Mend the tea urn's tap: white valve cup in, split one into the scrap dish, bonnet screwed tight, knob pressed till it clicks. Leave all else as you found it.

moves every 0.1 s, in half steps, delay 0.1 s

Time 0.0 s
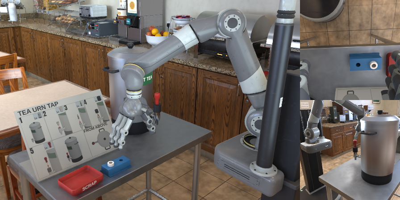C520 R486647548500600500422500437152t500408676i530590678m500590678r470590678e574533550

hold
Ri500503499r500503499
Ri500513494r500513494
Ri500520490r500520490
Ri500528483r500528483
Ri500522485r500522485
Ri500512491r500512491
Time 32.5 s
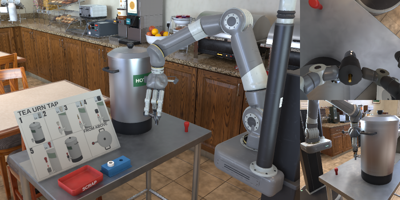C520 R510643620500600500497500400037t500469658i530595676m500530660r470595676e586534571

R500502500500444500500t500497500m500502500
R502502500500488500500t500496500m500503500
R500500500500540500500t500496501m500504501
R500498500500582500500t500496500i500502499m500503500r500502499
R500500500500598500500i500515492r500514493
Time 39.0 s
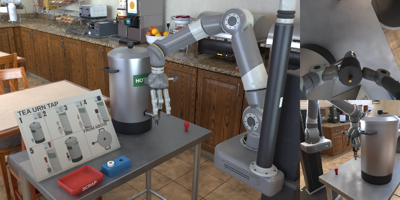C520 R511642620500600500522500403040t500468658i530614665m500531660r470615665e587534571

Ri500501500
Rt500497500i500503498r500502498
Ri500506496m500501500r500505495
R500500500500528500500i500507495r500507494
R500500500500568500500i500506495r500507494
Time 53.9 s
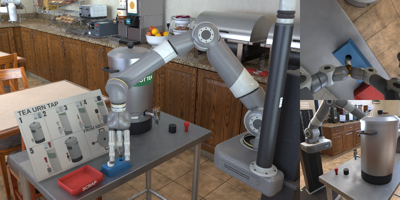C520 R470665554501600492508492401001t500485657i530600675m500509659r470599675e555548565

R502512500
R502512500
R502510498
R500510498
R500510500
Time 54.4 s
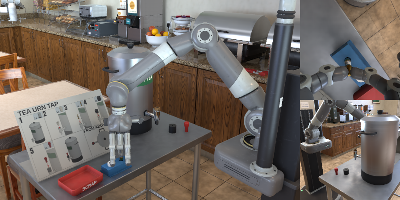C520 R471669553501600491508491401001t500485657i530600675m500509659r470599675e554549566

R500510502
R500510502
R500510500
R500512500
R500512500
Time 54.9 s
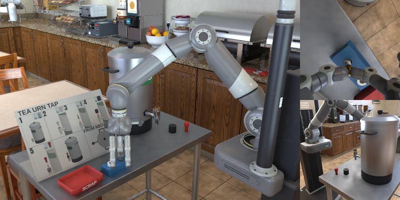C520 R471672553501600491508491401001t500485657i530600675m500509659r470599675e553550567

R500510500
R500510500
R500508500t500502499m500496498
Rt500499500m500499500
R500502500t500498500m500501500
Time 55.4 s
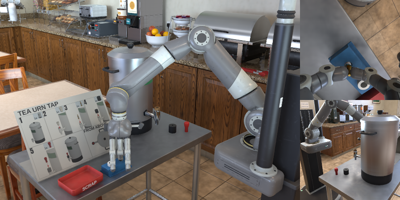C520 R470674553501600491508491401001t500485657i530600675m500510660r470599675e552551567

Rt500497500m500503500
Rt500496500m500504500
Rt500492500i500507496m500510500r500507496
Rt500495500i500514491m500508500r500514491
Ri500519487r500519487
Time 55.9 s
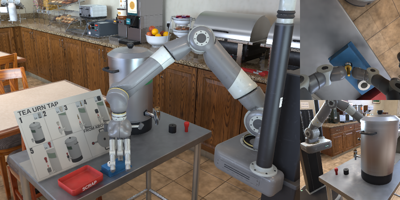C520 R470675553501600491508491401014t500479657i530603673m500516660r470603673e552551567

Ri500516488r500517488
R502488502i500512491r500512491
R502466502t500500501i500507494r500507494
R505446507500504500500t500493501m500508500
R511436518502512500500t500489501m500511500
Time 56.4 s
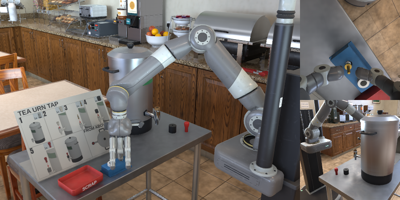C520 R471670553501600491507491401020t500477658i530623658m500520660r470623659e555548566

R520434537502518500500t500490501i500501499r500503497
R534438557502522500500r500504496
R542444572504526499500t500498500
R545450578504526497500
R545454578504524497500r500503497
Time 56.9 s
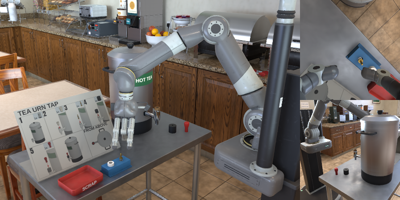C520 R479653568499600494487494401041t500467658i530624657m500531660r470622660e569539565

R547456579502524498500
R547456579502526498500
R547458579504526497500
R547460579504524497500r500503497
R547462579504524497500
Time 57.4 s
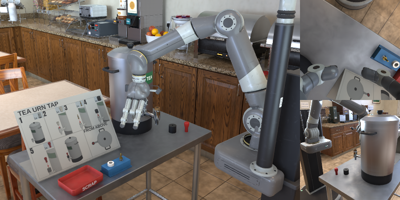C520 R492641589499600497464497407041t500467658i530624657m500531660r470621660e581534564

R550466581504524497500
R550474583504526497500r500503497
R550488583504526497500
R547508579504524497500r500503497
R539524565504520497500r500503497
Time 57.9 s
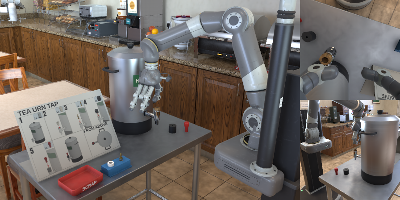C520 R506634612500600500443500418041t500467658i530624657m500531660r470619662e586533565

R525530541502514498500r500503497
R511524520502508498500r500503497
R503512508502504500500
hold
hold
